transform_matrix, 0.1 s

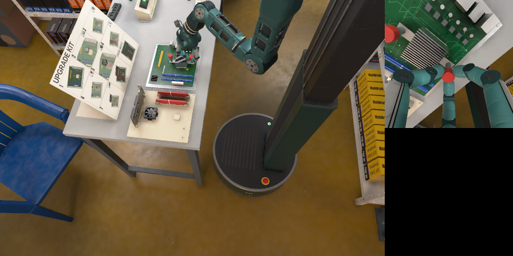R 372 -140 63, -1 1 -100, -98 -22 1, 16, tips 0 -17 151, 14 8 151, -13 8 151. Base. Camera 158 593 968, 15 -39 -91, -98 -18 -9
matrix: 0.216 -0.976 -0.014 0.372 -0.976 -0.216 0.005 -0.140 -0.008 0.013 -1.000 0.063; gripper: 0.016; thumb: 0.000 -0.017 0.151; index: 0.014 0.008 0.151; middle: -0.013 0.008 0.151
base: 0.000 0.000 0.000

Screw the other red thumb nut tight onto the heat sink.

matrix: -0.194 -0.981 -0.011 0.372 -0.981 0.194 0.002 -0.140 0.001 0.011 -1.000 0.064; gripper: 0.002; index: 0.013 0.007 0.151; middle: -0.013 0.007 0.151
